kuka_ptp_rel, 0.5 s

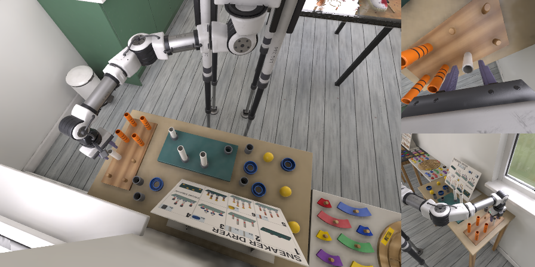R joints 81 87 -93 65 -92 86 -85, 670 -478 96, 0 0 -100, 94 -34 0, 47. Torso joints 669. Base. Camera 853 -4 815, -41 -13 -90, -19 98 -6

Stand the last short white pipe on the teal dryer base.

PTP_REL {A1 -0.36, A2 -2.06, A3 -1.41, A4 -0.96, A5 -1.12, A6 -2.14, A7 -0.35}
GRIP(26.0)
